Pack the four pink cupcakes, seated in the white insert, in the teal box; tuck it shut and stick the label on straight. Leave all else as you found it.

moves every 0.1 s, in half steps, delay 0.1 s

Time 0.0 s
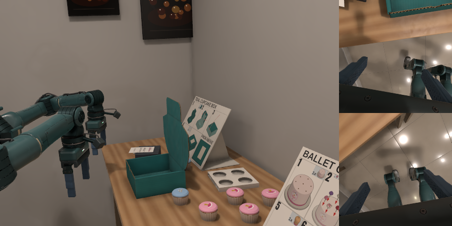C511 R428597468500600500493500400110e409552396 L422600559499600500493500400110e358556597

hold
R500494500 L500494500
R500482500e500482500 L500482500e500482500
R500466500e500464500 L500466500e500464500
R500454500e500456500 L500452500e500456500
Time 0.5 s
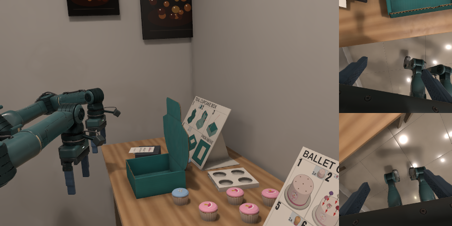C511 R428594468500600500493500400110e409550396 L422596559499600500493500400110e359554597

R500450500e500456500 L500450500e500458500
R500452500e500456500 L500454500e500456500
R498456501e500456500 L500458500e500456500
R498466501e500460500 L500466500e500458500
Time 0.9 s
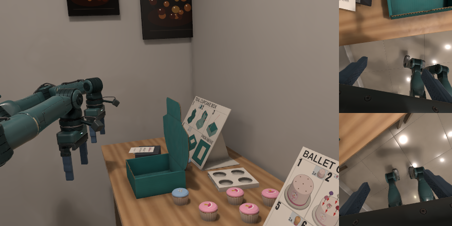C511 R428583468500600500493500400110e409540396 L422586559499600500493500400110e359545597

R500482500e502474499 L500480500e498470501
hold
hold
hold
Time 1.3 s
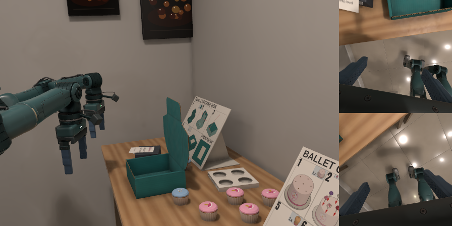C511 R428580468500600500493500400110e409534396 L422582559499600500493500400110e358538597

hold
R500496500499498498500 L502498499499498498500
R502490495502492490500 L508488494500492491500
R504480489503484483500 L518476487503484483500
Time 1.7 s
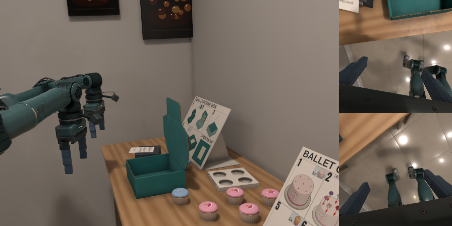C511 R428579468501600500495500400110e409534396 L422582559501600500495500400110e358538597

R505466482504474471500 L530460479506474471500
R506454480506466462500 L538448473507466459500
R505448478508464456500 L540442472506464457500
R505452478507464459500 L540442472505464460500
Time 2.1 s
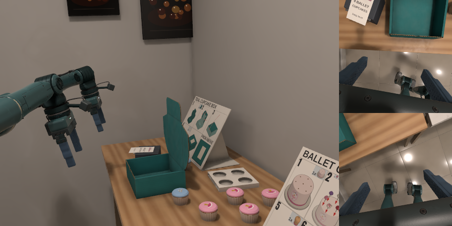C511 R429571464525597507517503401110e407530388 L429572554525597507517503401110e359537597

R506460484504470467500 L532454478504472467500
R502472490502480477500 L522468485504480476500
R500486496501490488500 L513484494502490486500
hold
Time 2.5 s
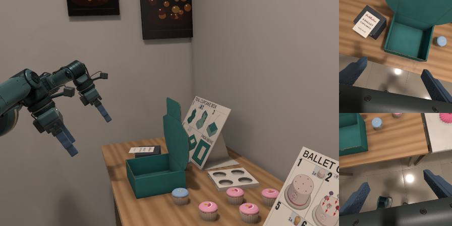C511 R430563461544588517536500407110e402527378 L436563550543589517536500407110e363532595

R500500500
hold
L498500501
R498500501503500501500
R495502504506502504500
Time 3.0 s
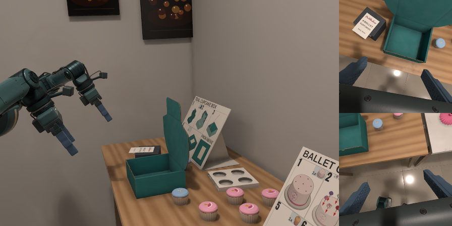C511 R430563460544588517536500407110e402527377 L436563550544588517536500407110e363532595

R489504510509504509500e496498497
R481506516513504514500e496494495 Le498494496
R474504519518506518500e495494494
R467504523522510523500e496496491
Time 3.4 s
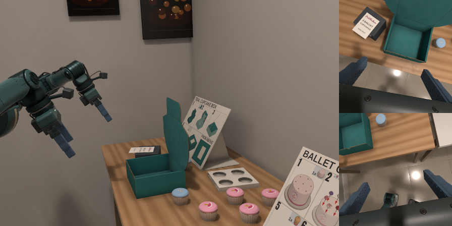C511 R427564463537590523533511406110e402527376 L436563550544588517536500407110e362532595

R460502528526514527500e495498489
R456498532532516534500e492496488
R448492536534518539500e491496486
R446484539535522545500e493498486
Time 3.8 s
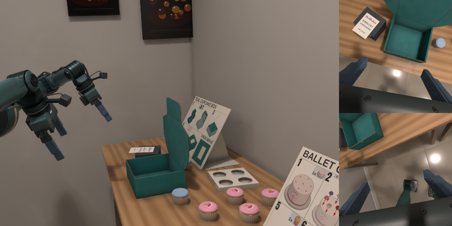C511 R417564470520590540517537409110e400526374 L436563550544588517536500407110e362532595

R443474543538526553500e491496486
R443462543542532560500e489498481
R445450542543536566500e487500477
R452436543542538573500e487498477
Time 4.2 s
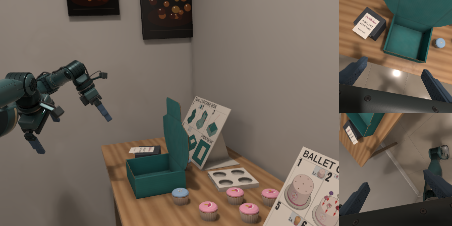C511 R405557479496577564477561424110e398525371 L436563550544588517536500407110e362532595

R464422540542540579500e486496480
R480410536543544586500e485498478
R496404529541546591500e485498478
R514398520540548598500e485500478
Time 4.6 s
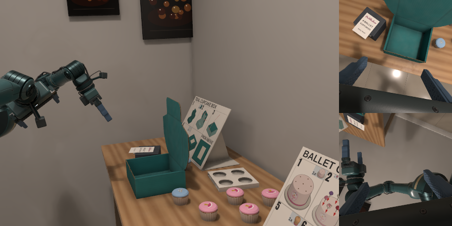C511 R398539488483545588421547460110e395524366 L436563550544588517536500407110e362532595

R536398510543550604500e483500477
R558404497542550606500e483500477
R580414482544550610500e483500477
R595428466546550611500
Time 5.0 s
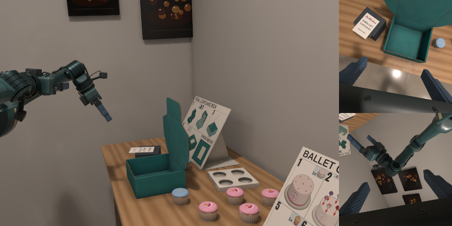C511 R408517488500505600403477501110e391523361 L436563550544588517536500407110e362532595

R606448449547550613500
R611466436552550613500
R609486421554552612500
R601510410554552609500
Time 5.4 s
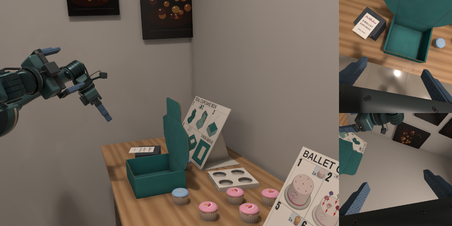C511 R431507476543487589459409506110e387523356 L436563550544588517536500407110e362532595

R588534400556552604500
R570556396555552602500
R548574397552554599500
R528586400547554593500
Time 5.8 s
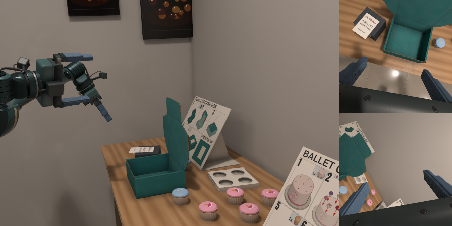C511 R449516454579506561533412466110e382526351 L436563550544588517536500407110e362532595

R506594406543554586500
R484598410538556584500
R465596417531554578500
R449588425526552572500
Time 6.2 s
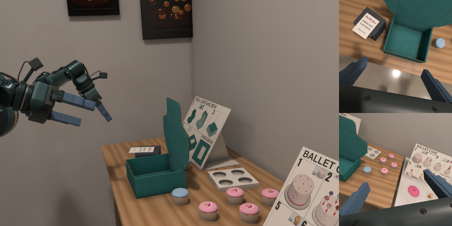C511 R448537433582546534553461425110e378529347 L436563550544588517536500407110e362532595

R439578432520550566500
R431568440513548560500
R428558446509544556500
R427548453505538548500
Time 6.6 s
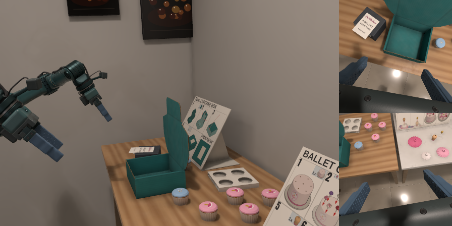C511 R434554419561578516531495405110e374530343 L436563550544588517536500407110e362532595

R428538457503534543500
R434530463498530538500
R443520469498524532500
R450514475497520526500e496508497
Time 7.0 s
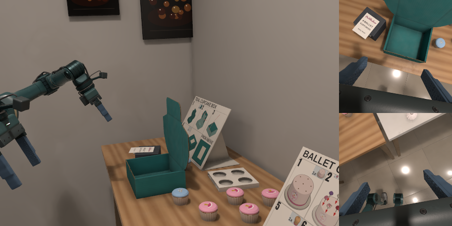C511 R419562410536593505506502400110e370531341 L436563550544588517536500407110e362532595

R459510480497516521500
R470508483497512517500
R481504489496508511500
R489502496498504505500
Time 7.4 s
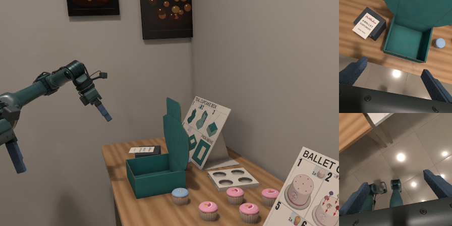C511 R411564405522597499495501400110e369532340 L436563550544588517536500407110e362532595

hold
R500500500
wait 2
B501500501
B503501507
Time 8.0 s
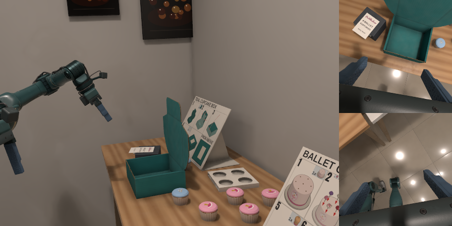C511 R410564405521598499494500400110e369532340 L436563550544588517536500407110e362532595

B508501517
B514502527
B519503537
B523505547
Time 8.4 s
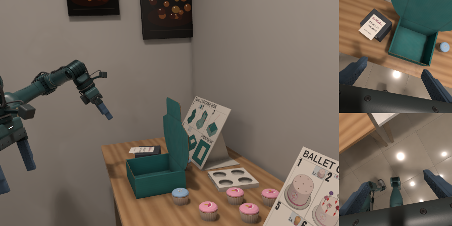C511 R418564411521598500500500400110e378532343 L434563557543588520542500409110e359532597

B528506555
B531507562
B534507567
B536508572
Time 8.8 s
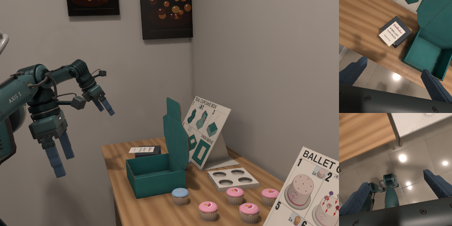C511 R439564431521598504518500402110e409532355 L429563578539588527557500418110e349532603

B537508576
B538509578
B538509578
B538508576
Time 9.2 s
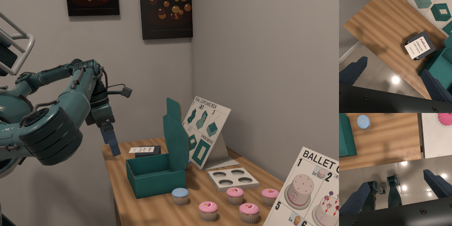C511 R461564462519598508540500408110e449532381 L417563603531588535575500433110e333532608

B537508574
B535508570
L500500500 B532507565
B529506559
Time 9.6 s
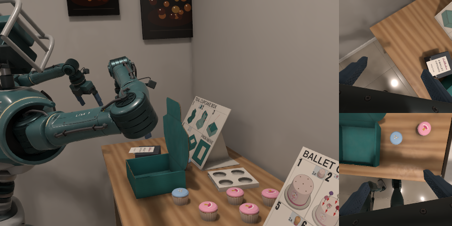C511 R474564496517598512560500420110e482532415 L400563623523588541588500452110e317532610

B525505551
B521504542
B516503533
B511502523
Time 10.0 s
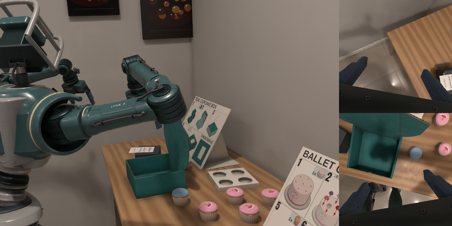C511 R479564520515598515571500429110e499532443 L387563635516588544594500465110e305532609

B506501513
hold
hold
hold
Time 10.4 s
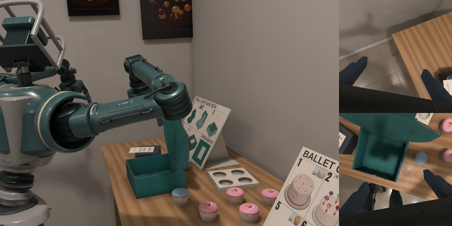C511 R479564525514598515573500432110e503532452 L383563637515588545595500469110e302532608

hold
hold
R521498499500494500460
R549498496502488499460
R578496496504480498460
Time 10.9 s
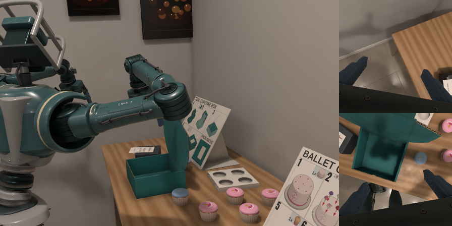C511 R481564525514598516574500433110e503532451 L383563637515588545595500469110e302532608

R598494497504474500460
R609494497504472498460
R613496495504470498500
R612504497504468498500
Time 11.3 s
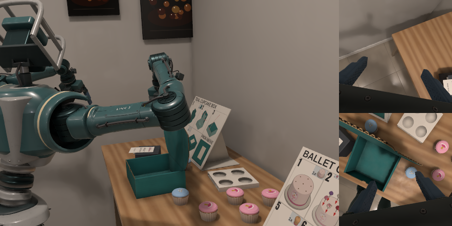C511 R501563524511597521585501448074e502537443 L383563637515588545595500469110e302532608

R610516503505468497500
R607532506505468497500
R599546508505468497500e505508511
R591562514505468497500
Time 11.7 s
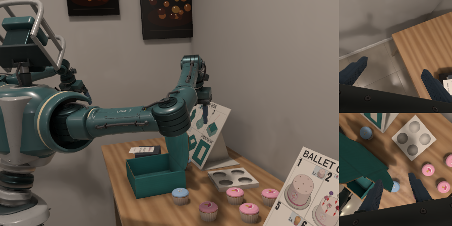C511 R525566524506596527595503470052e502540442 L383563637515588545595500469110e302532608

R584574518505468497500
R574584520505468496500
R568588523505470496500
R564588523504472498500
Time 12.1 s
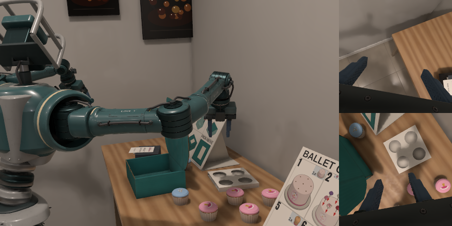C511 R544582527500595531600502494052e504544448 L383563637515588545595500469110e302531608

R560584523504472498500
R546568518504478498500
R531548514504486498500
R516522510504492498500
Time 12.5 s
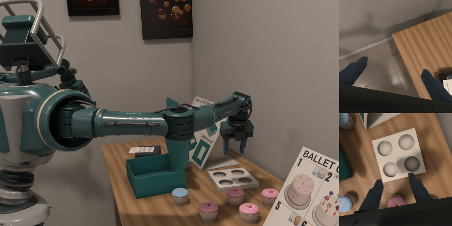C511 R557599531494594533599501514052e506550461 L383563637515588545595500469110e302531608

R504506505
R501500502
hold
R499504503
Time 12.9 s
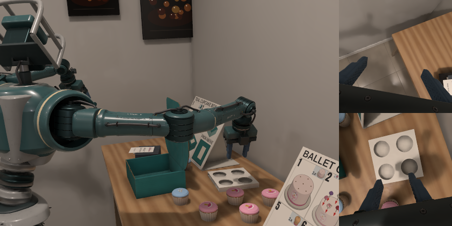C511 R559602532494594534598500518052e506552464 L383563637515588545595500469110e302531608

R500524504
R501550506
R503576510500502500500
R502588513
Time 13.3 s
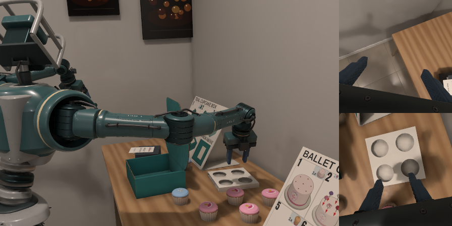C511 R560610533494594534598500517052e506554465 L383563637515588545595500469110e302531608

R500580513
R500564513
R498554514
R498546514499500498471
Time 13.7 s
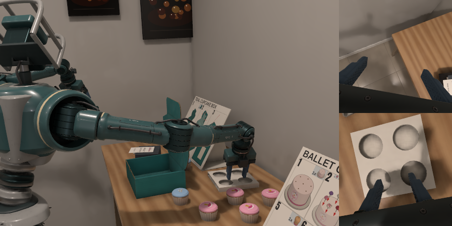C511 R560627536494594534599500517052e504562472 L383563637515588545595500469110e302531608

R498526510
hold
hold
hold
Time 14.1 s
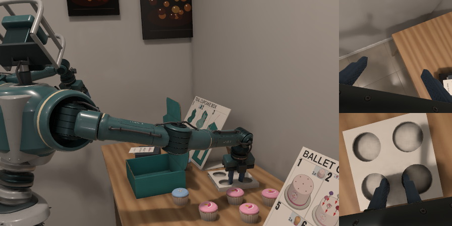C511 R559631538495594534599500517028e503565475 L383563637515588545595500469110e302531608

hold
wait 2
R500496500
R500476500
R500450500
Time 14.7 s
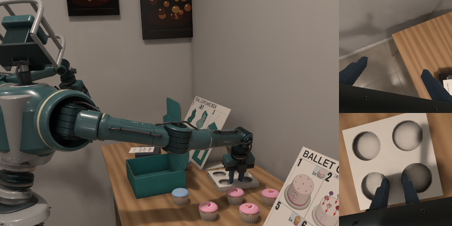C511 R559631538495594534599500517027e503565475 L383563637515588545595500469110e302531608

R502418499e511458481
R500396500501502502500e508448476
R488386499501514502500
R477386498500530500500
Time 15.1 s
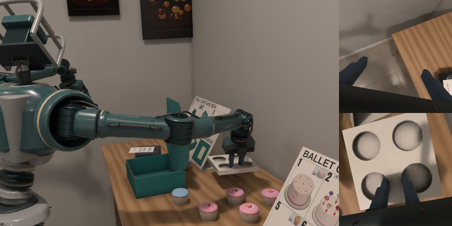C511 R559611538495594534599500515027e505557470 L383563637515588545595500469110e302531608

R465390497500544500500
R456392497500554500500
R452394496500558500500e495458458 Le500500500
R451396495501558502500e496456473
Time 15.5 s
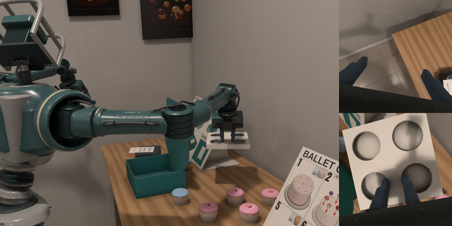C511 R551587537508594533598499479027e506548458 L383563637515588545595500469110e302531608

R453396494501558502500
R453394494501560502500
R453392494500560500500
R450394493498560501500
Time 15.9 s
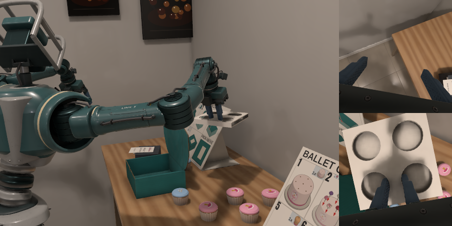C511 R540564535521594528579500439027e504539453 L383563637515588545595500469110e302532608

R450394493499558503500
R447396492500558500500e494442534
R435408489500554500500e486428522
R421426483500546500500e479428503
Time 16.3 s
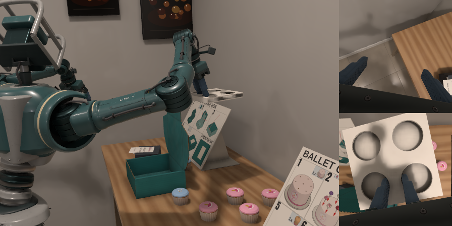C511 R528540533531594516545500411027e504528459 L383563637515588545595500469110e302531608

R406452474500528500500e474436479
R394476469e470442461
R391492466e467448454
R388500465e463448456
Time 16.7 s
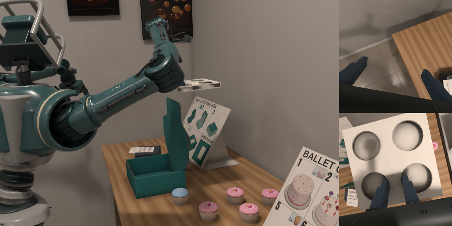C511 R507532527534593510529499404027e498513455 L383563637515588545595500469110e302531608

R386502466e471460467
R385504468e481474483
R392524478e486480498
R406550494
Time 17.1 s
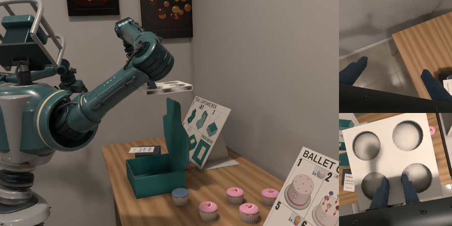C511 R482533520534593510529500404027e492504448 L383563637515588545595500469110e302531608

R437578517
R469600537
R485610547
R489610547
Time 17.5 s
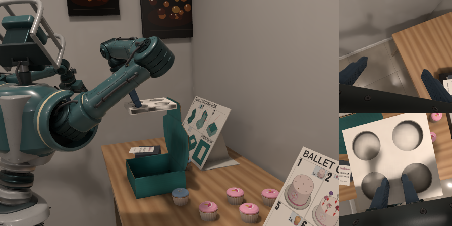C511 R470551524534594509529499404026e492503455 L383563637515588545595500469110e302531608

R488610545503498501500
R489610547
R489610547
R489610547
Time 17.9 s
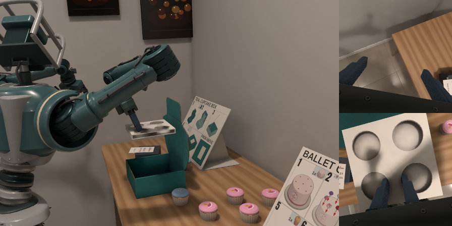C511 R468575534533594509529499404026e496508470 L383563637515588545595500469110e302531608

R489610547e506540582
R490604545e501542577
R493584537e500540560
R495560527
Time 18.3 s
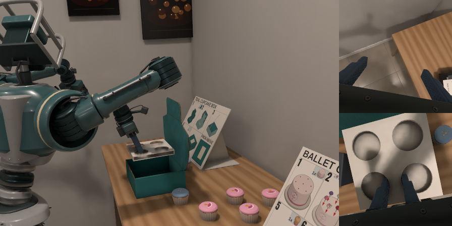C511 R466598543533594509529499404026e497516488 L383563637515588545595500469110e302531608

R498530514
R498510505
hold
hold
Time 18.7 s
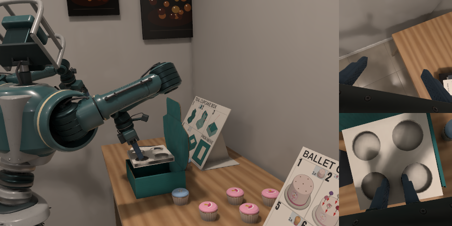C511 R466604546533594510529500404026e497521493 L383563637515588545595500469110e302531608

R505516502500498500500
R511536504
R513556505500498500500
R513566505
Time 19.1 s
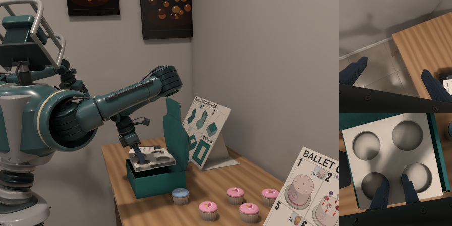C511 R467609547533594510530500405026e498523494 L383563637515588545595500469110e302531608

R511568504e502538519
R505562502e497534521
R503550501502498499500
R501538502
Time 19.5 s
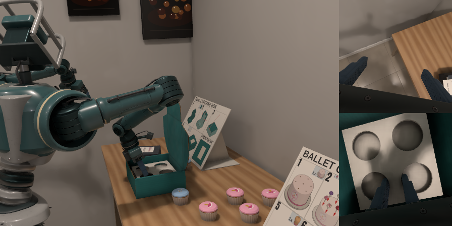C511 R469624547533594510531500405026e498532498 L383563637515588545595500469110e302531608

R500532500
R500528500500500500522
R500516500
hold
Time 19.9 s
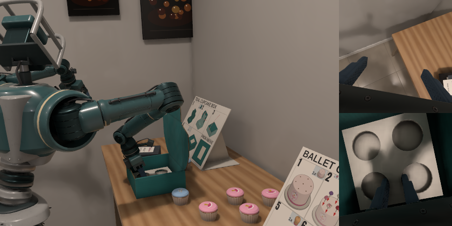C511 R469631547533594511531500405026e498537500 L383563637515588545595500469110e302531608

hold
hold
hold
hold
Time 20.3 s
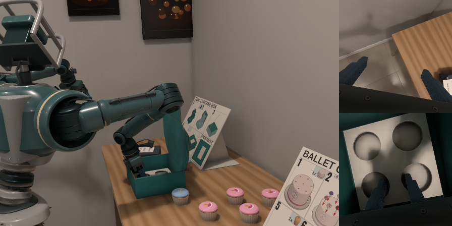C511 R470631547533594511531500405043e498538500 L383563637515588545595500469110e302531608

hold
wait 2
R500496500
R497476499
R495448498500500500528e499464489
